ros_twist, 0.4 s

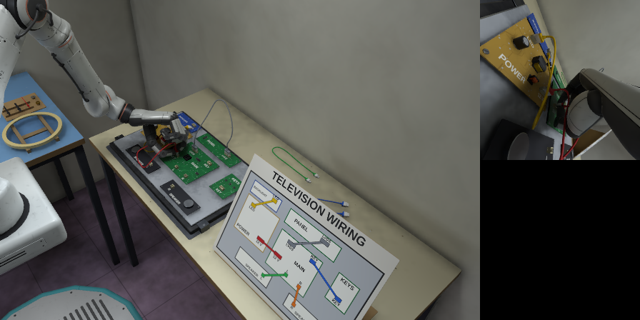R 606 88 45, 6 -65 -76, 97 -16 21, 0, tips 21 54 154, 26 78 158, 9 62 99, -14 58 89, -30 56 80. Base. Camera 105 -854 967, 47 58 -67, 78 -63 0

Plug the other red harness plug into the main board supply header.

twist: {linear: {x: -0.002, y: -0.001, z: 0.001}, angular: {x: 0.00, y: 0.00, z: 0.00}}
gripper: {position: 0.000}
thumb: {thumb_x: 0.002, thumb_y: 0.011, thumb_z: -0.004}
index: {index_x: 0.002, index_y: -0.009, index_z: -0.004}
middle: {middle_x: 0.001, middle_y: 0.001, middle_z: -0.004}
ring: {ring_x: 0.000, ring_y: 0.002, ring_z: -0.003}
little: {little_x: -0.001, little_y: 0.000, little_z: -0.001}
cmd_vel: {linear: {x: 0.000, y: 0.000}, angular: {z: 0.000}}
